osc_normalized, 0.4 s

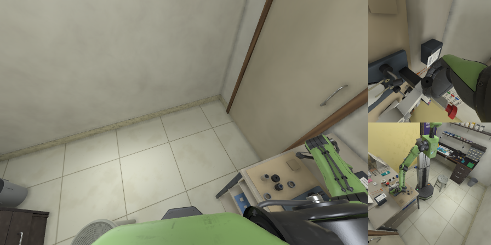R 178 -669 151, -92 -9 -39, 23 -91 -33, 28, tips 16 24 124, 24 67 126, 6 66 125, -10 43 55. Base. Camera 122 -7 801, 57 -6 -82, -11 -99 0

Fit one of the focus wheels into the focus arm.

[-0.046, -0.012, -0.002, -0.069, -0.017, 0.003, 0.73, 0.000, 0.000, 0.000, 0.000, 0.000, 0.000, 0.000, 0.000, 0.000, 0.000, 0.000, 0.000, 0.000, 0.000, 0.000]
